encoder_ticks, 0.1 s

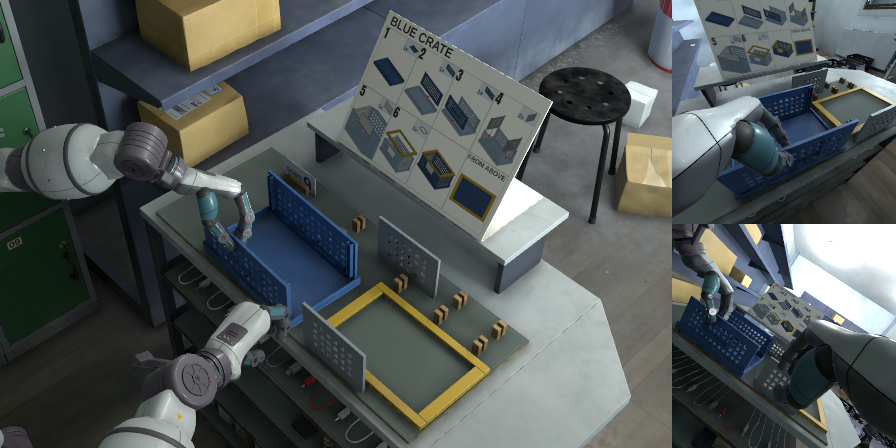R joints 1 64 -15 136 4 -31 51, 521 -231 164, 46 21 -86, 79 34 50, 28, tips 21 34 153, 30 82 155, 6 82 155. L joints 33 34 -33 122 29 -69 59, 602 55 118, -1 -47 -88, -100 -4 3, 0, tips 23 -48 153, 31 -69 152, 5 -67 151. Torso joints 522. Base. Camera 150 -1083 1361, 37 61 -70, 86 -52 0
2063,2782,1872,3598,2099,1700,2630,28,21,34,153,30,82,155,6,82,155,2424,2438,1672,3432,2378,1259,2718,0,23,-48,153,31,-69,152,5,-67,151,522,0,0,2048

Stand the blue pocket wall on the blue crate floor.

2076,2786,1864,3598,2107,1693,2627,27,22,33,154,30,81,155,6,82,155,2424,2438,1672,3430,2379,1258,2718,0,23,-56,150,31,-64,150,6,-65,150,522,0,0,2048
